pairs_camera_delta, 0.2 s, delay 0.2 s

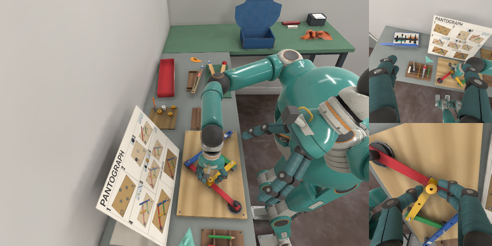R 100 211 869, 6 73 68, -96 -14 24, 29, tips 0 -23 146, 12 23 147, -12 23 147. L 144 79 453, -63 56 53, -6 -72 69, 126, tips 0 75 145, 12 -74 147, -12 -74 147. Base. Camera 809, -6 -73 -68

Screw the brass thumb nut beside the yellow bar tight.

R: position x=+0 y=-2 z=+2 rotation rx=-3.3 ry=-39.6 rz=-37.0 thumb thumb_x=+0 thumb_y=+0 thumb_z=+0 index index_x=+0 index_y=+0 index_z=-1 middle middle_x=+0 middle_y=+0 middle_z=+0 | L: position x=+0 y=+0 z=+0 | base forward=+0 left=+0 turn_left=+0.0
